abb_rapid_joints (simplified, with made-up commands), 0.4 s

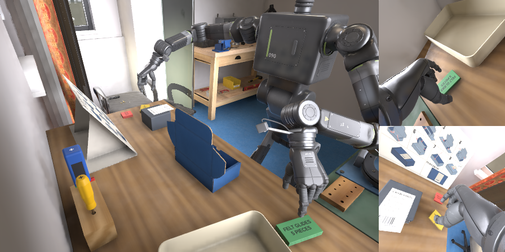R joints 52 81 -62 99 60 -49 40, 471 -477 152, 1 2 -100, 98 -21 1, 26, tips 15 19 124, 15 75 125, 6 44 74, -10 41 66, -22 39 59. L joints 25 41 -26 110 11 -106 79, 449 358 102, 0 0 -100, -55 -84 0, 51, tips 15 -2 125, 15 -93 125, 7 -44 74, -10 -40 66, -21 -39 59. Torso joints 371. Base. Camera 897 515 553, -50 -70 -51, -82 58 0
T_ROB_R: MoveAbsJ [52.1,80.6,-62.2,99.0,60.3,-49.2,39.6], v10, fine, tool0;
T_ROB_R: g_MoveTo 25.7;
T_ROB_R: Set_thumb [14.8,18.6,124.5];
T_ROB_R: Set_index [15.3,74.9,125.1];
T_ROB_R: Set_middle [6.4,43.6,74.4];
T_ROB_R: Set_ring [-9.9,40.5,65.7];
T_ROB_R: Set_little [-21.6,38.5,59.1];
T_ROB_L: MoveAbsJ [24.7,41.3,-26.3,109.7,11.2,-105.9,79.3], v10, fine, tool0;
T_ROB_L: g_MoveTo 51.2;
T_ROB_L: Set_thumb [15.1,-1.9,124.6];
T_ROB_L: Set_index [15.1,-92.5,125.0];
T_ROB_L: Set_middle [6.5,-43.6,73.9];
T_ROB_L: Set_ring [-9.6,-40.4,66.1];
T_ROB_L: Set_little [-21.2,-39.0,59.5];
Set_torso [370.6];
Set_base [0.0,0.0,0.0];

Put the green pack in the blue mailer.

T_ROB_R: MoveAbsJ [48.8,79.4,-62.5,91.3,53.3,-50.2,52.2], v200, fine, tool0;
T_ROB_R: Set_thumb [14.8,18.0,123.9];
T_ROB_R: Set_index [14.9,75.1,125.0];
T_ROB_R: Set_middle [6.4,43.7,75.1];
T_ROB_R: Set_little [-21.3,38.5,58.9];
T_ROB_L: MoveAbsJ [24.2,39.2,-23.6,102.4,7.4,-109.1,86.9], v150, fine, tool0;
T_ROB_L: Set_thumb [15.3,-1.3,124.2];
T_ROB_L: Set_index [15.1,-92.3,125.0];
T_ROB_L: Set_middle [6.5,-43.7,73.5];
T_ROB_L: Set_ring [-9.6,-40.4,66.2];
T_ROB_L: Set_little [-20.8,-39.0,58.9];
